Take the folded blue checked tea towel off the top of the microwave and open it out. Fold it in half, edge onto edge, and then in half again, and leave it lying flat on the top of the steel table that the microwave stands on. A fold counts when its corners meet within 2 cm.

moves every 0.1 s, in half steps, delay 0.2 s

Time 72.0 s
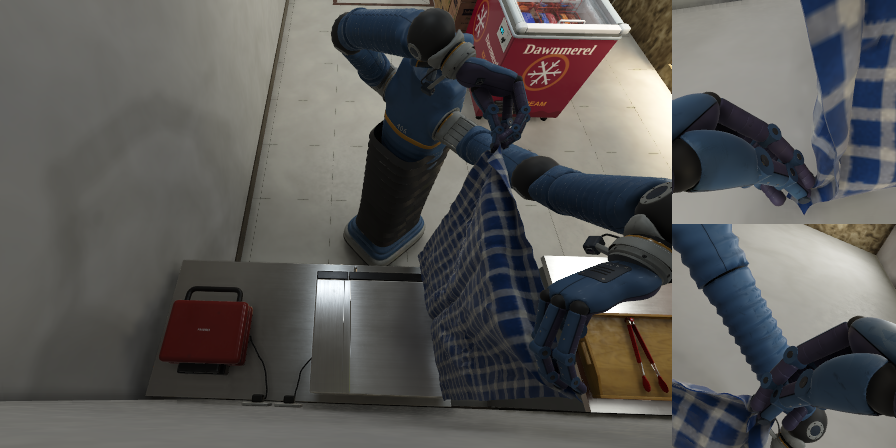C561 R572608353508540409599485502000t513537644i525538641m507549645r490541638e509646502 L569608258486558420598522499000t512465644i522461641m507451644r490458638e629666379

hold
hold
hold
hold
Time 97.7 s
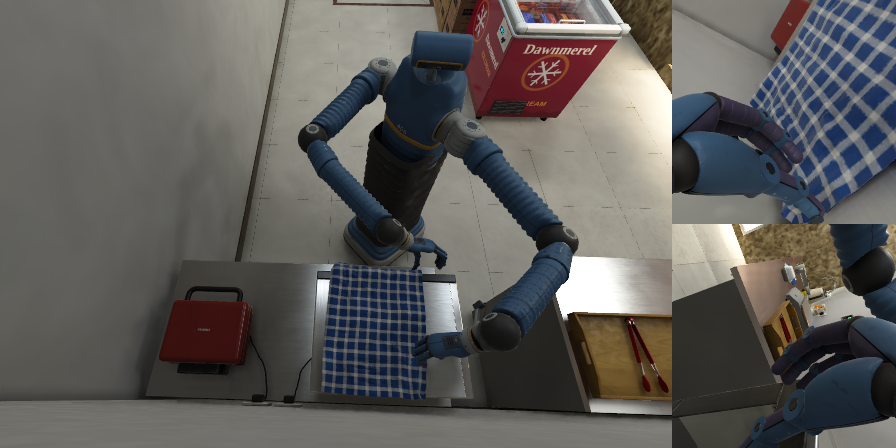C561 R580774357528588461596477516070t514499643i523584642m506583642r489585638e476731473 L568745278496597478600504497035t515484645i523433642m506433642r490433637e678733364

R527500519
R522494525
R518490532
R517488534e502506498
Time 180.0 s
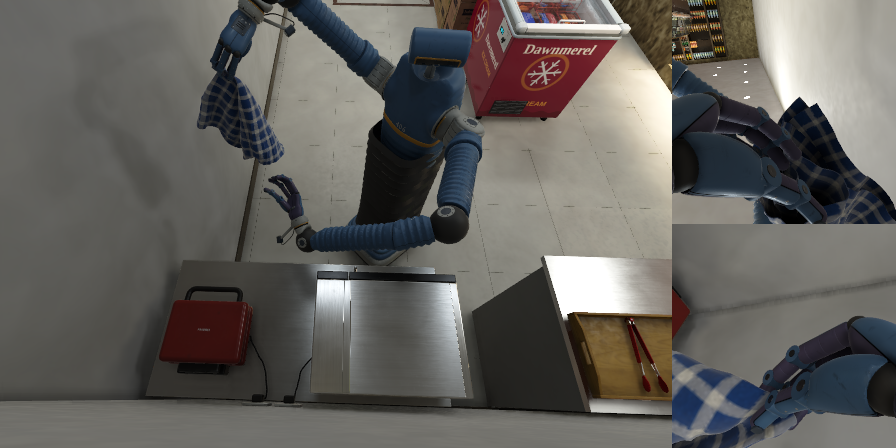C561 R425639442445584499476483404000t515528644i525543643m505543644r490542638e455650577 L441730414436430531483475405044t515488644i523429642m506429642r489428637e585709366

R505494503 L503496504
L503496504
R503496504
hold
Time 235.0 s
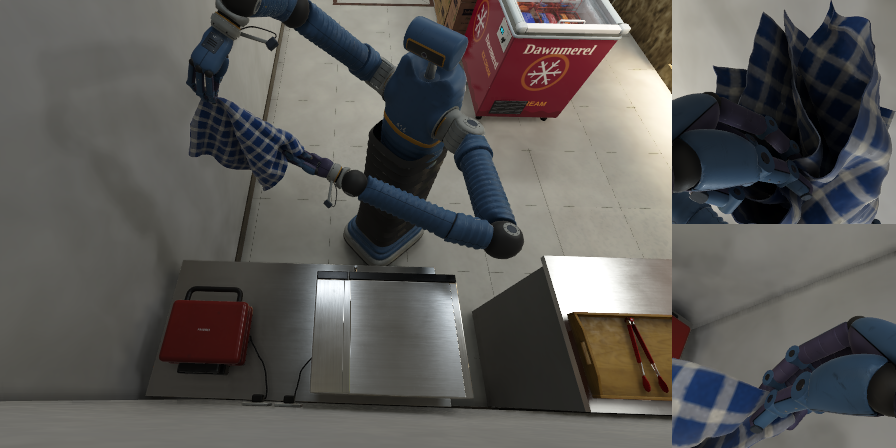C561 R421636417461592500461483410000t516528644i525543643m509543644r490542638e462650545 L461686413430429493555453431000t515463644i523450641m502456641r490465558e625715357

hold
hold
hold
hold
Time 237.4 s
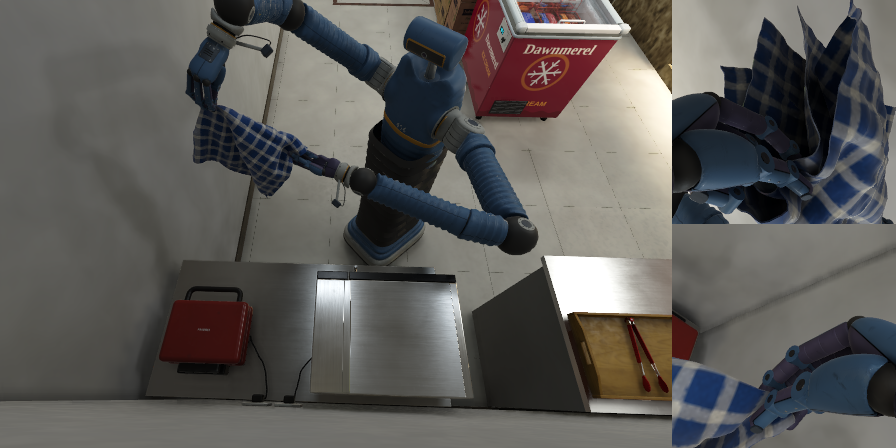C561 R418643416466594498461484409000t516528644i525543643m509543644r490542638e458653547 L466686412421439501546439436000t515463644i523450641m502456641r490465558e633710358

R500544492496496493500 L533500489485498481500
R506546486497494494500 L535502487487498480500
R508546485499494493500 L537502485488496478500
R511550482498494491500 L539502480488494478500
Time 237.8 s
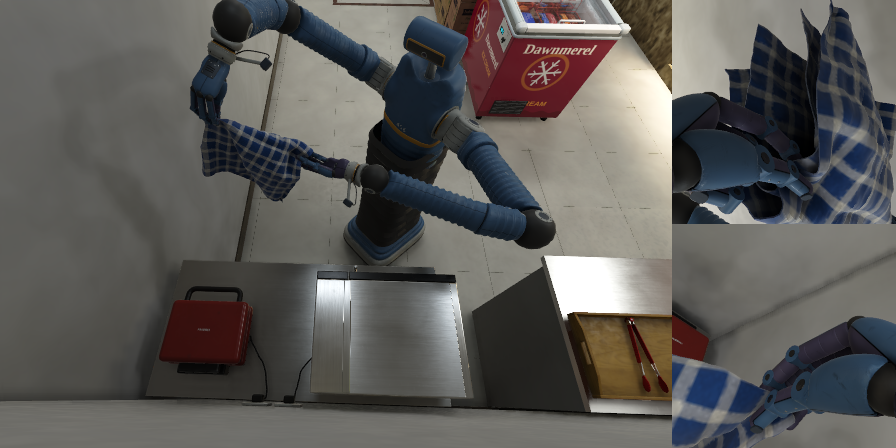C561 R418653413471595495463483409000t516528644i525543643m509543644r490542638e454657549 L472688410413452507536426443000t515463644i523450641m502456641r490465558e642704360

R514550479496492493500 L541500479488494478500e538486512
R519552477496492493500 L541502479488494478500
R522554474498492491500 L543504476488492478500
R528554472499492493500 L546504474490490480500
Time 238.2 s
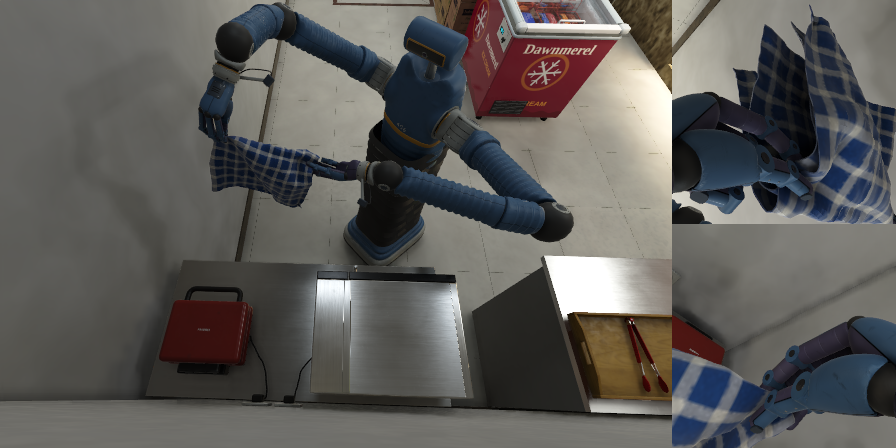C561 R421664408476597491467484407000t516528644i525543643m509543644r490542638e449663549 L480690405406467507526417451000t515463644i523450641m502456641r490465558e653699363

R530554470497492494500 L548502472490490480500
R537554469496490493500e490526477 L551502472491490478500
R538554468498490491500 L551502472491488478500
R543552466499490493500 L551502472492486480500e536494513
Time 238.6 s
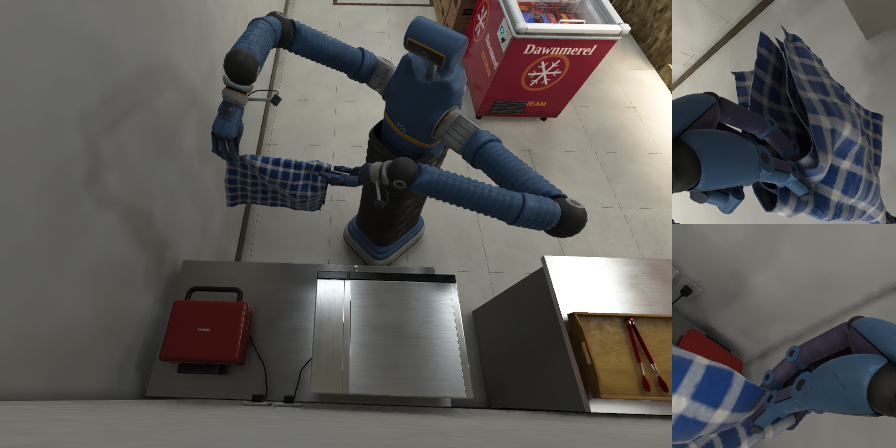C561 R427677401482598489472484405000t515528644i525543643m509543644r490542638e446669546 L490692398402482503516410459000t515463644i523450641m502456641r490465558e662698366

R543550466497490494500 L551502472491488481500e533496513
R542546469497490494500 L549500474492488483500e531502510
R541544473497490494500 L545500475494488484500e527506508
R536532478499492496500 L538498479495490486500e520504507
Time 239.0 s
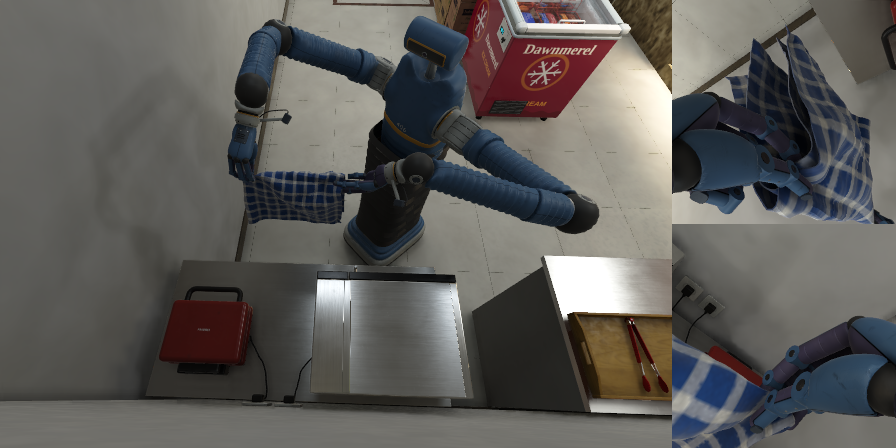C561 R436689393487598486478484404000t515528644i525543643m509543644r490542638e444673542 L501694390400496494506406466000t515463644i523450641m502456641r490465558e671697369

R529524484499494496500 L530498486496492490500e515504505
R519514491 L519498494497494494500
R510506499499498499500 L510496499499496496500
R503500503
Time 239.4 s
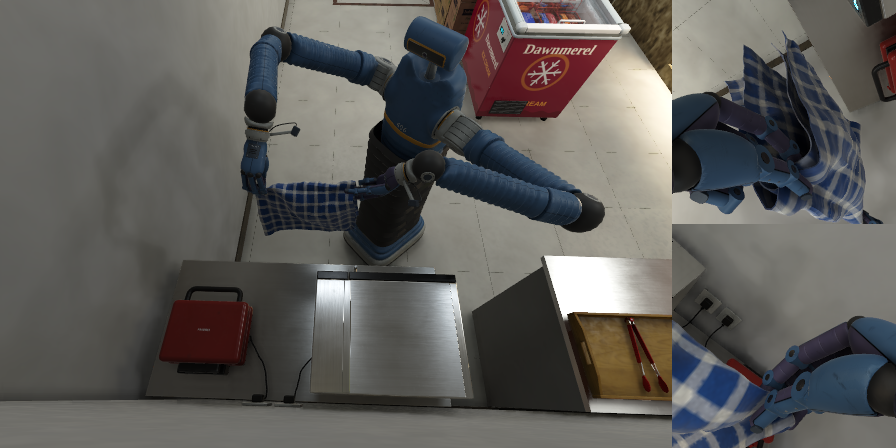C561 R444696387491598485483484403000t515528644i525543643m509543644r490542638e444678538 L509695385401504488500405469000t515463644i523450641m502456641r490465558e676698371

L501496504
R501496504
hold
hold
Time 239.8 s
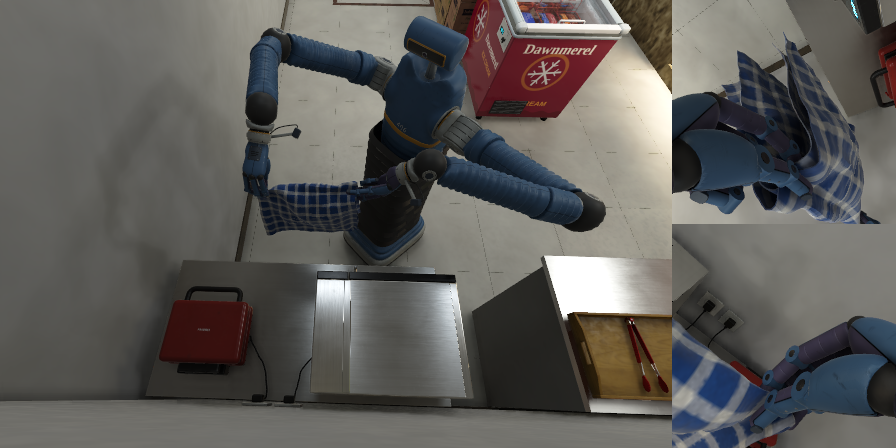C561 R444697387492598485484483403000t515528644i525543643m509543644r490542638e443678538 L510696384401506486499405469000t515463644i523450641m502456641r490465558e677698371

hold
R500496503
L500496503
hold
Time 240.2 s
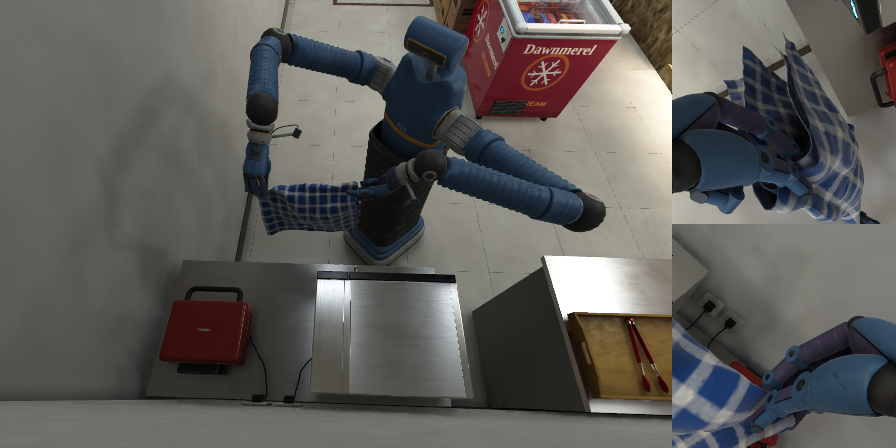C561 R445697386492598485484483403000t515528644i525543643m509543644r490542638e443678538 L510696384401506486499405469000t515463644i523450641m502456641r490465558e677698371

hold
hold
hold
hold
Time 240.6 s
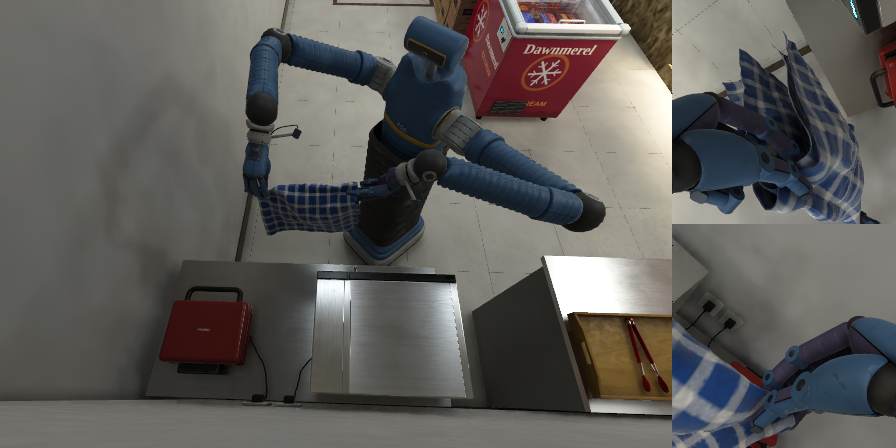C561 R444697386492598485483483403000t515528644i525543643m509543644r490542638e443678537 L510696384401506486499405469000t515463644i523450641m502456641r490465558e677698371

E509504
E531514
E559527
E577535
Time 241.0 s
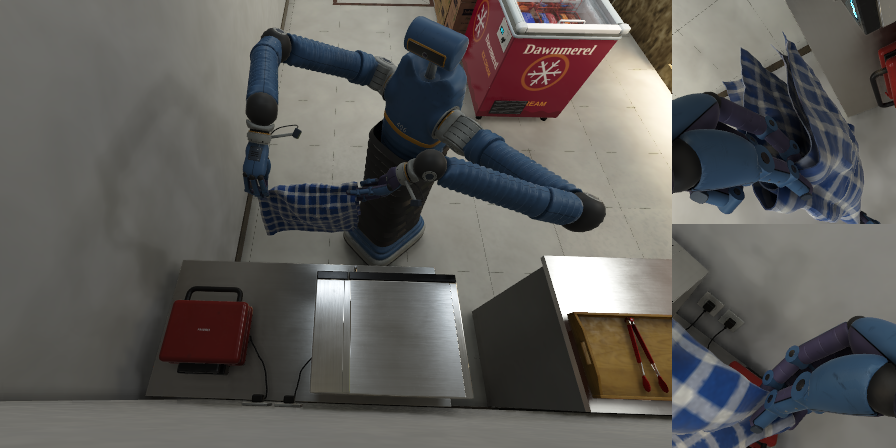C561 R444697386492598485483483403000t515528644i525543643m509543644r490542638e443678537 L510696384401506486499405469000t515463644i523450641m502456641r490465558e677698371

E575534
R500496504 E552523
hold
R500496504
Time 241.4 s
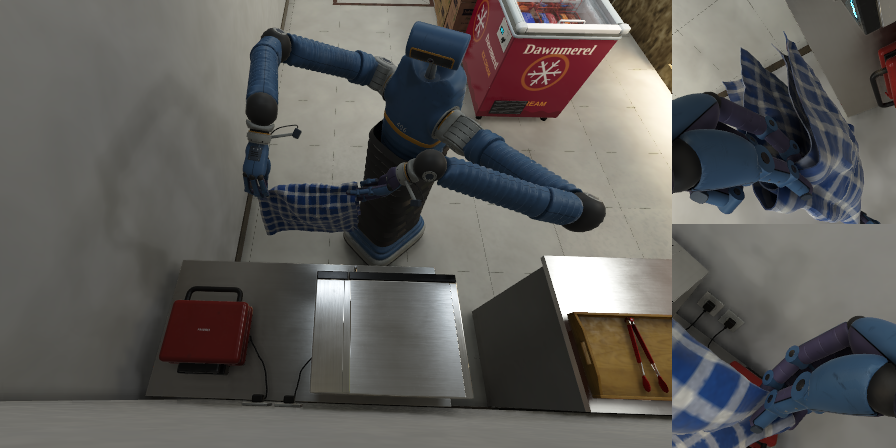C561 R444697386492598485483483403000t515528644i525543643m509543644r490542638e443678537 L510696384401506486499405469000t515463644i523450641m502456641r490465558e677698371

hold
hold
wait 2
R516502496498498501500 L516502496506498500500
R532508488496498501500 L534508487515498499500
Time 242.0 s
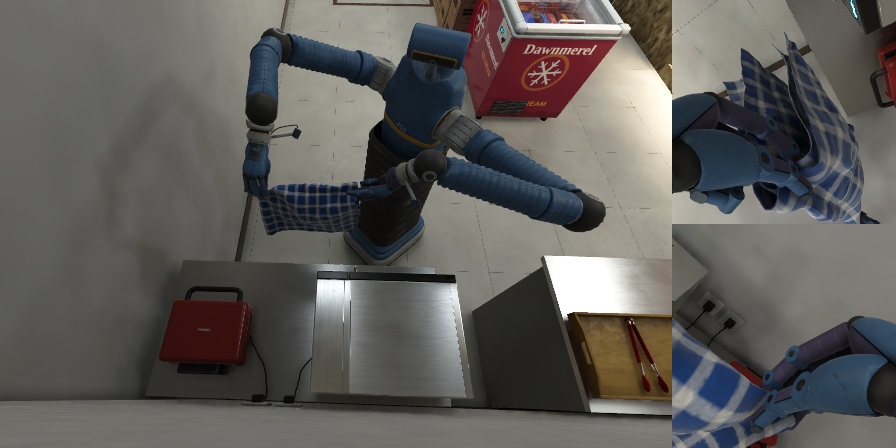C561 R444697386492598485483483403000t515528644i525543643m509543644r490542638e443678537 L510696384401506486499405469000t515463644i523450641m502456641r490465558e677698371

R542512482496496501500 L544510481516496498500
R542512482494496502500 L544510481516496498500
R541514483494496502500 L542512482518496497500
R537514484494496502500 L540514483518496497500
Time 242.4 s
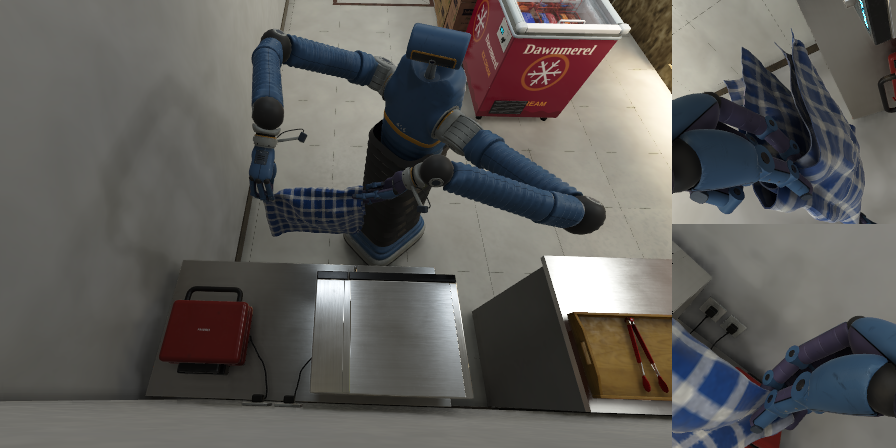C561 R450699383491598483485482403000t515528644i525543643m509543644r490542638e444679535 L516698381401508485499408461000t515463644i523450641m502456641r490465558e682704371

R537518486494498502500 L539514483516496496500
R537518486494498502500 L539516483514498497500
R539520485496498500500 L539518485514498497500
R537520484496498500500e510504475 L539520485514496497500
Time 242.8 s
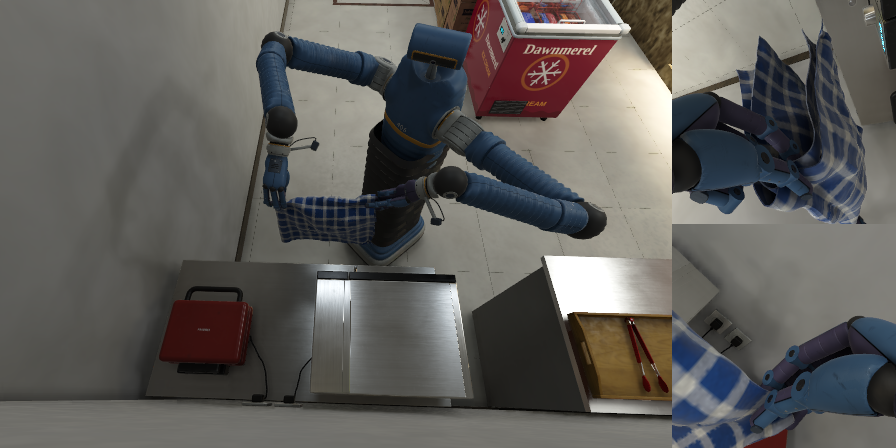C561 R458703378490597479488477403000t515528644i525543643m509544644r490542638e445679533 L525702376402511483498414450000t515463644i523450641m502456641r490465558e688713372

R537522484494498502500e511502477 L539520483512496498500
R537524486494498502500e509506478 L537522484512498498500
R536526487496498500500e506510476 L537524486509498496500
R534526487496498500500 L536526487509496496500
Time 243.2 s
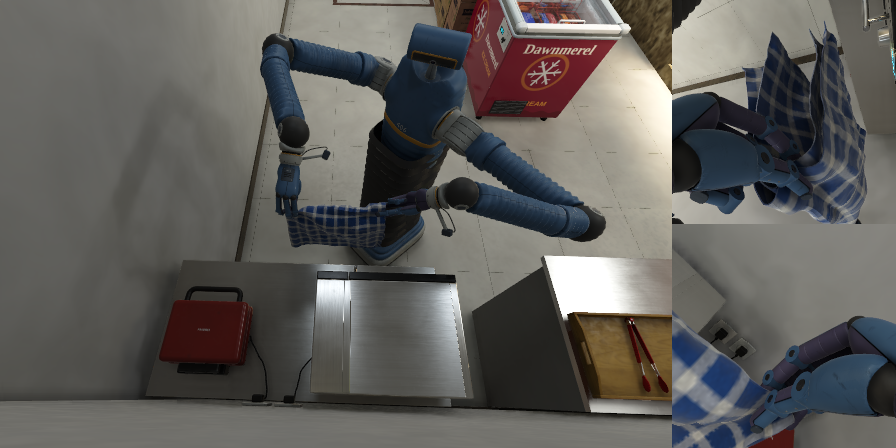C561 R466708374490596475489474404000t515528644i525543643m509544644r490542638e446679530 L533707372403515482498419441000t515463644i523450641m502456641r490465558e695721374

R534526487494498500500 L536524487507496497500
R534528487 L536526487507498497500
R534528487496500500500 L536526487507498497500
R534528487496500500500 L536526487509498496500
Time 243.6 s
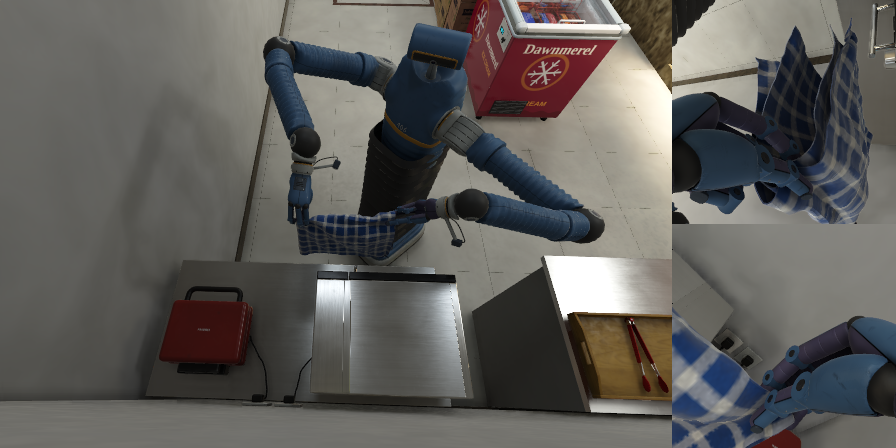C561 R474715370490595472491471405000t515528644i525543643m509544644r490542638e447680527 L541713368403518482498424435000t515463644i523450641m502456641r490465558e701729377

R532526488496498501500 L534524487507498497500
R527522492496498501500 L528520489506498498500
R516512498 L516512496504498499500
hold
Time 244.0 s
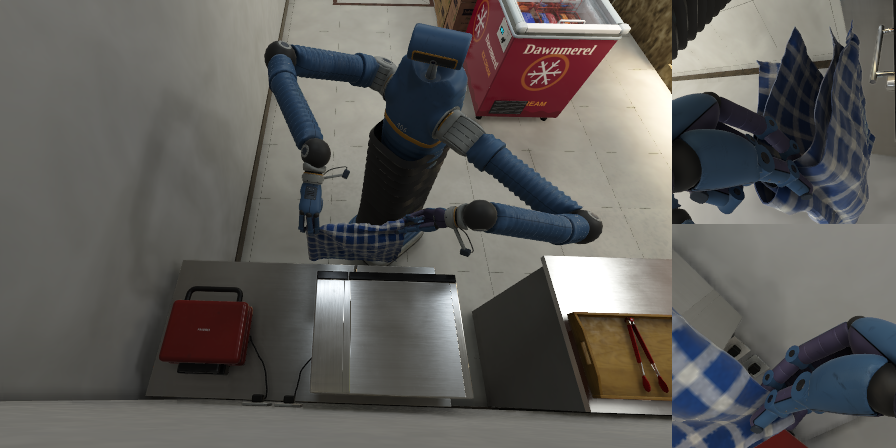C561 R481721366490595469491468406000t515528644i525543643m509544644r490542638e448682523 L548720364404521481498428431000t515463644i523450641m502456641r490465558e706737380

R500496504
hold
hold
hold
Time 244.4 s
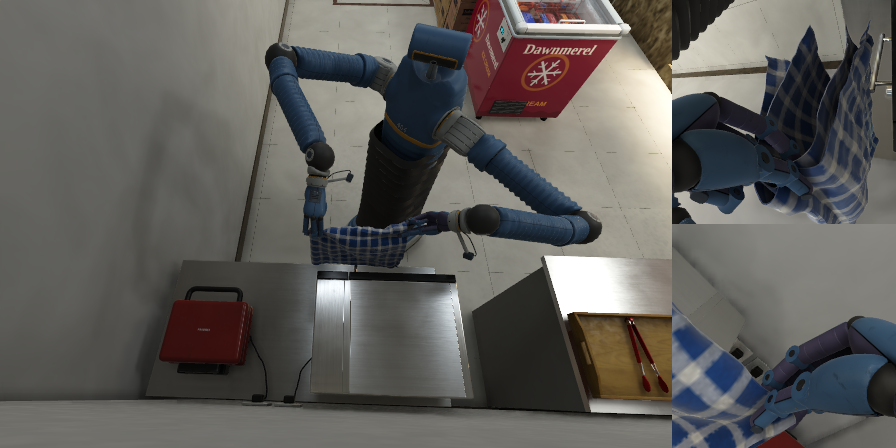C561 R483723365490594468492467406000t515528644i525543643m509544644r490542638e448682522 L550722363404522481498429429000t515463644i523450641m502456641r490465558e707739381

R501496502 L503496501
R501496502
L501496504
hold
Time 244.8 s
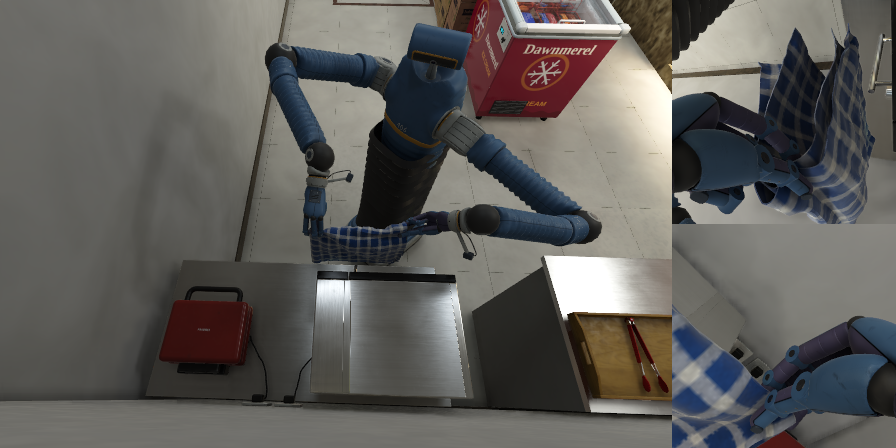C561 R483723365490594468492467406000t515528644i525543643m509544644r490542638e448682522 L550722363404522481498429429000t515463644i523450641m502456641r490465558e707739381

hold
hold
hold
hold
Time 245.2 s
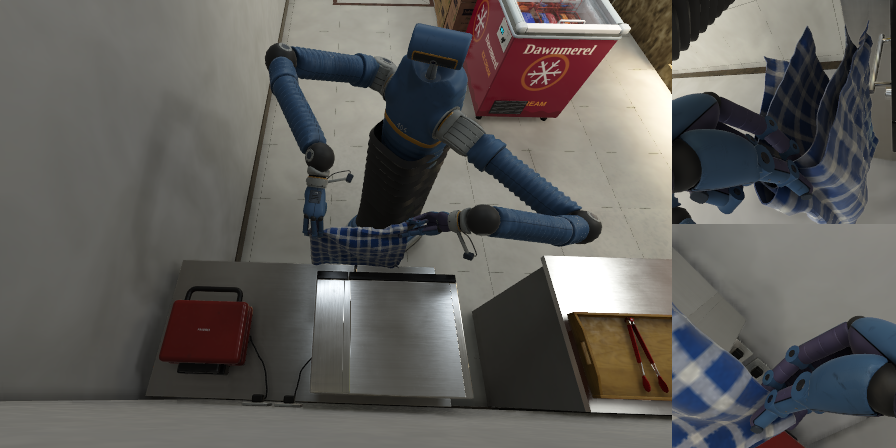C561 R483724365490594468492467406000t515528644i525543643m509544644r490542638e449682522 L550722363404522481498429429000t515463644i523450641m502456641r490465558e707739381

hold
hold
hold
hold
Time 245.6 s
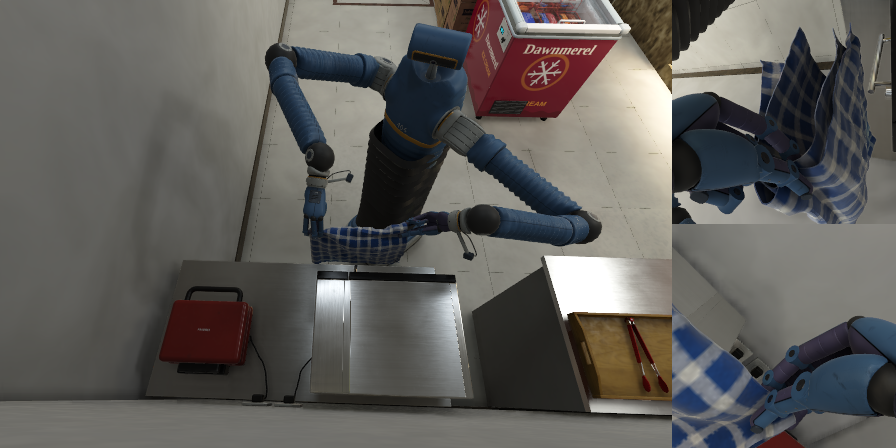C561 R483723365490594468492467406000t515528644i525543643m509544644r490542638e449682522 L551722363404522481498429429000t515463644i523450641m502456641r490465558e707739381

hold
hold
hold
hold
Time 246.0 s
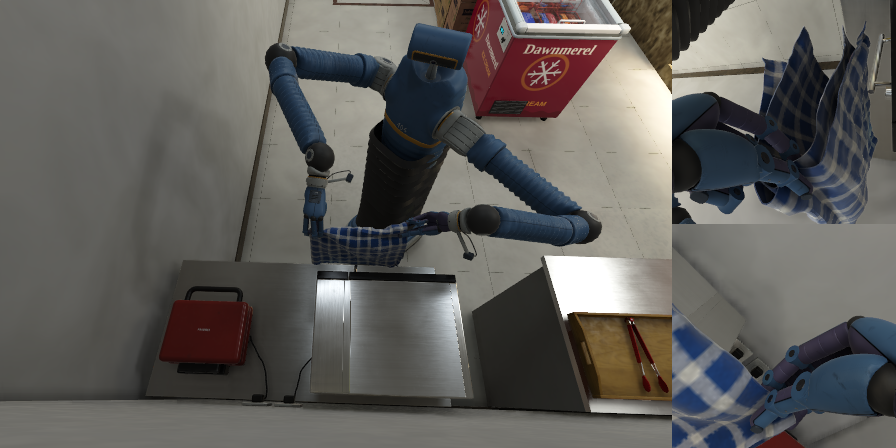C561 R483723365490594468492467406000t515528644i525543643m509544644r490542638e448682522 L550722363404522481498429429000t515463644i523450641m502456641r490465558e707739381

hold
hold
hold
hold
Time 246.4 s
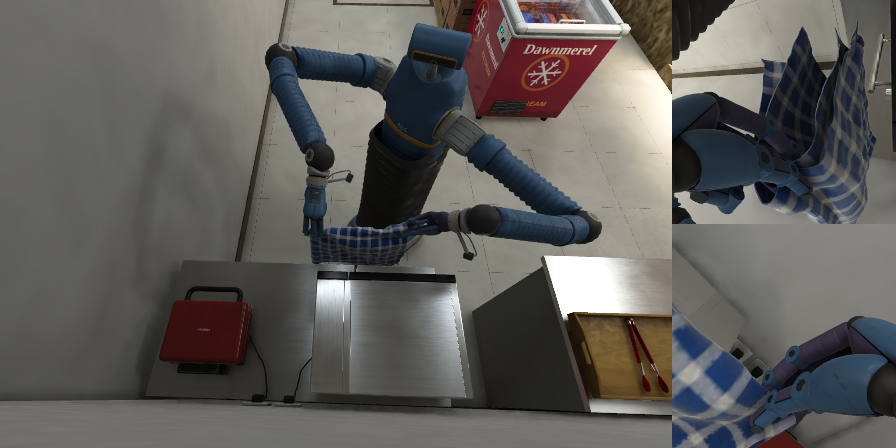C561 R483723365490594468492467406000t515528644i525543643m509544644r490542638e449682522 L550722363404522481498429429000t515463644i523450641m502456641r490465558e707739381

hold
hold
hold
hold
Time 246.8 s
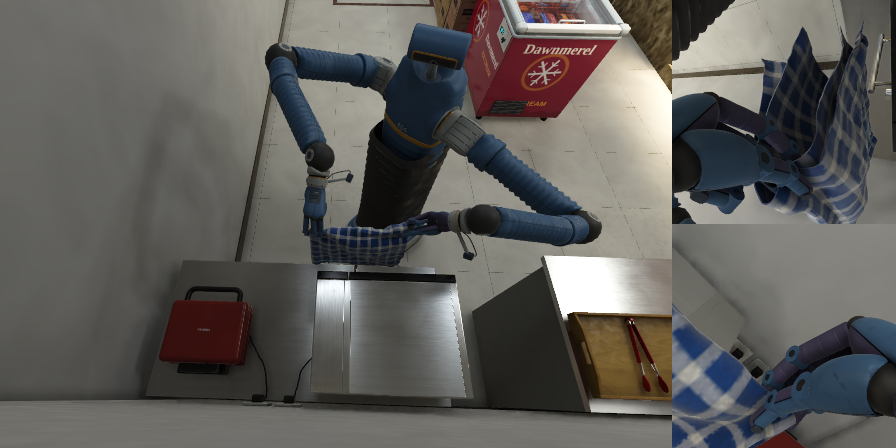C561 R483723365490594468492467406000t515528644i525543643m509544644r490542638e448682522 L550722363404522481498429429000t515463644i523450641m502456641r490465558e707739381

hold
R501512502496500501500 L503512501497502503500
R502528499 L501528497495504504500
R499536492494500502500 L501534491497504503500
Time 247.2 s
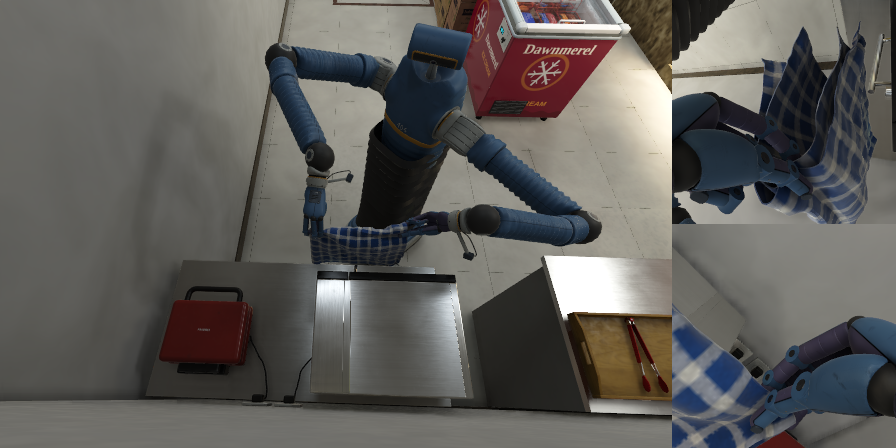C561 R483723365490594468492467406000t515528644i525543643m509544644r490542638e448682522 L550722363404522481498429429000t515463644i523450641m502456641r490465558e707739381

R498530484494500502500 L500528483499504503500
R500520477494500502500e510516469 L501520474503502503500
R500510470494500502500e515514465 L501510468507500502500
R500504466494500500500e516516462 L502502465508500499500
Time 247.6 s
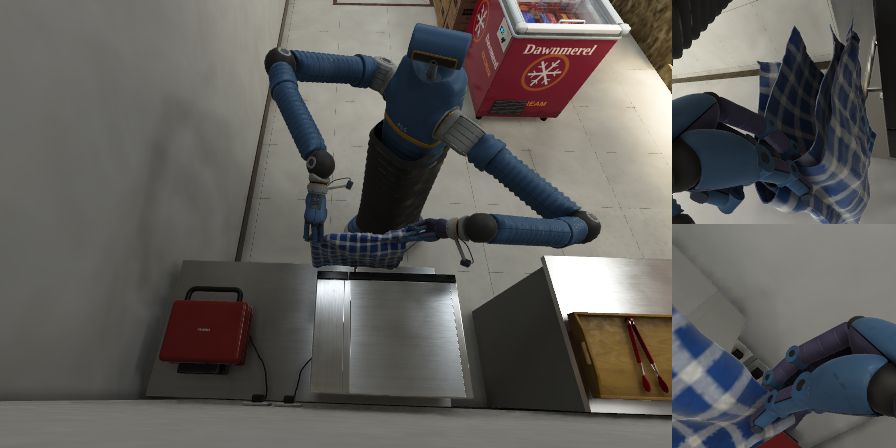C561 R483730362489593465492464407000t515528644i525543643m509544644r490542638e448686520 L550729360403519483498428431000t515463644i523450641m502456641r490465558e709742382

R499502464 L499500464510500498500
R498498467496500501500 L499498462510500498500
R498498467494500502500 L499498464510498498500
R500500466494500502500 L500498466512498498500
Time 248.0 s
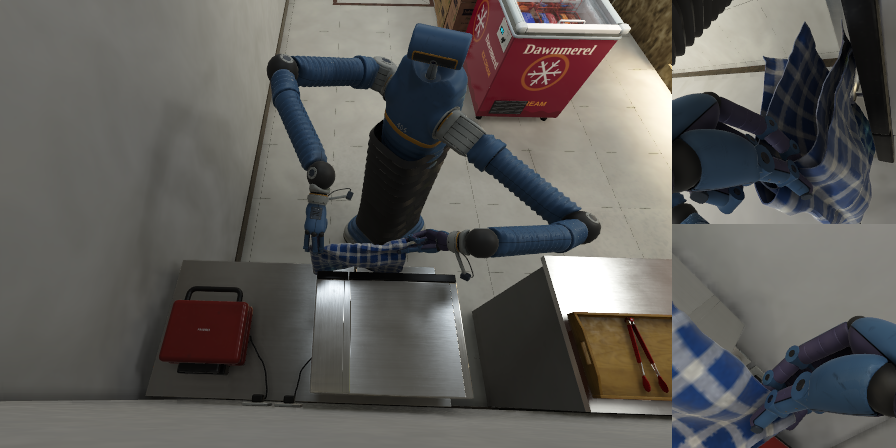C561 R483733354489592462492461408000t515528644i525543643m509544644r490542638e450688514 L550731352403520485498432426000t515463644i523450641m502456641r490465558e708740381

R498502467494500500500 L500500466514498497500
R498506467492500501500 L499502464514498497500
R498508467493500503500 L499504464514496497500
R499508468493500503500 L498506467515496494500
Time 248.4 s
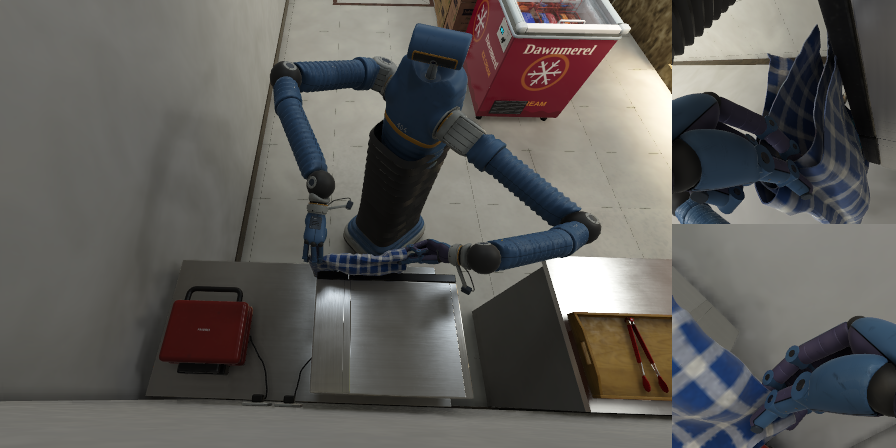C561 R483734346488590459492458410000t515528644i525543643m509544644r490542638e453691508 L550732343404523486497439421000t515463644i523450641m502456641r490465558e705738379

R500510470493500503500 L499508468517496494500
R500512472492500501500 L500508470517496494500
R498510473492500501500 L500508470517496494500
R500512472494500502500 L500508472517498494500e479476491
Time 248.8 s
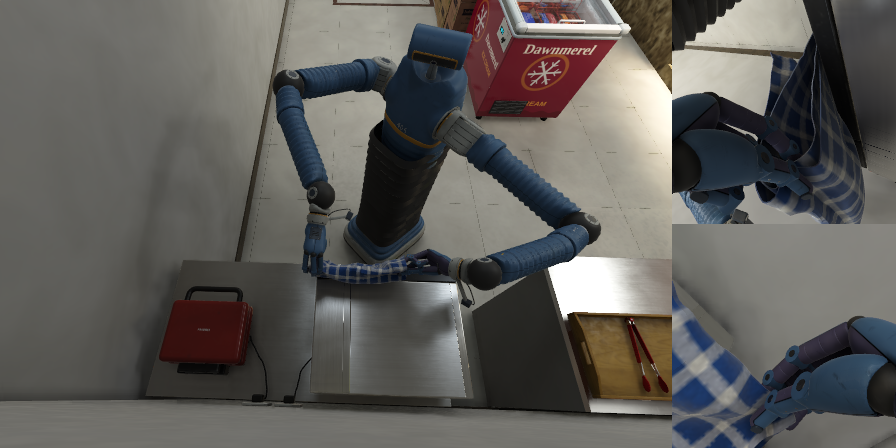C561 R482736338487588454493453412000t515528644i525543643m509544644r490542638e455696502 L550734335405528487497449414000t515463644i523450641m502456641r490465558e702734377

R498512473494500502500 L500510472515498494500
R500512477493500503500 L500508472515496494500
R500514478492500501500 L499514475516496492500
R500518478492500501500 L498512477516498492500
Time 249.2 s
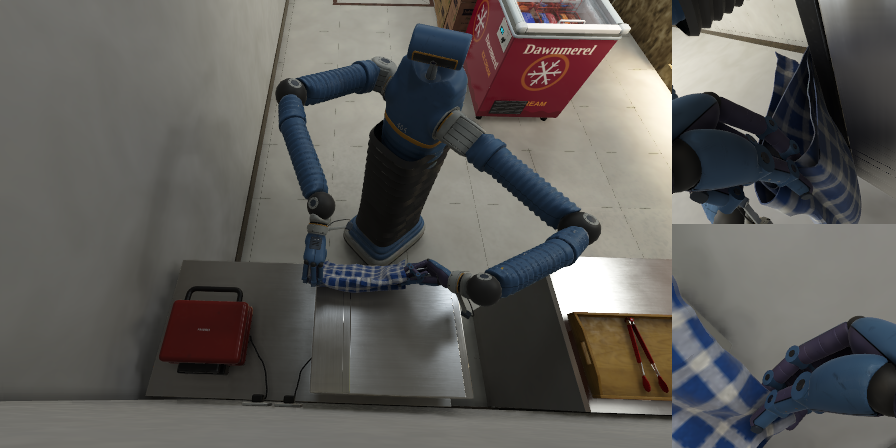C561 R482739331486586451493450414000t515528644i525543643m509544644r490542638e457700497 L549737329406533489497459409000t515463644i523450641m502456641r490465558e698730375

R497516480493500503500 L500514478516498492500
R499518481493500503500 L501514480516498492500e473494485
R502518482492500501500 L499514481514498493500
R500520483492500501500e509558473 L499516479514498493500
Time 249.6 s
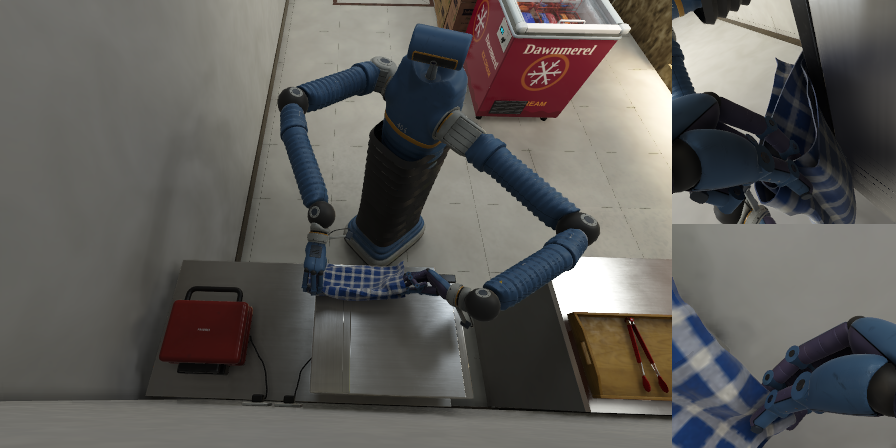C561 R482744325485583446494445417000t515528644i525543643m509544644r490542638e459707493 L549742322409540492497472404000t515463644i523450641m502456641r490465558e694727373

R498524484493500503500e506574476 L499514481516498492500
R499528485494500502500e511568472 L500516483515498490500
R499530485494500502500e515554473 L500516483514498491500
R500530487494500502500 L501516485513498489500
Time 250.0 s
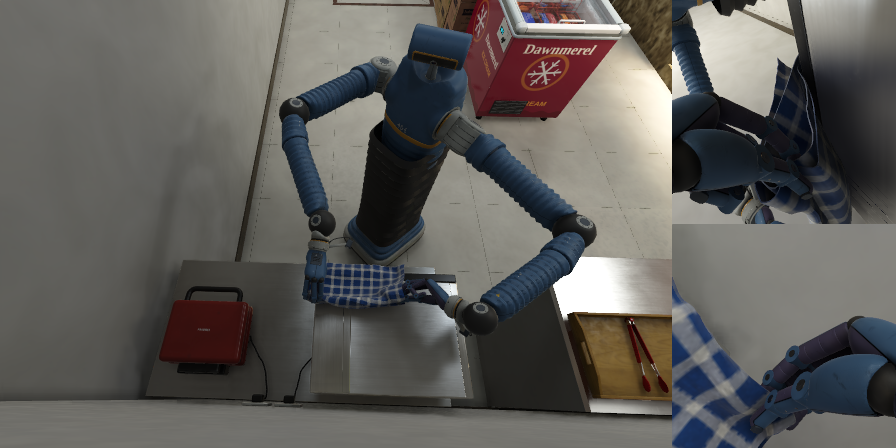C561 R482749320484580442495441420000t515528644i525543643m509544644r490542638e459717490 L549746317411546496496484401000t515463644i523450641m502456641r490465558e689726370

R502532489 L500516487513498489500
R501534491496500500500 L500516487511498489500m503514492
R499530492 L500514489509500490500
R499518496 L500508496506500493500
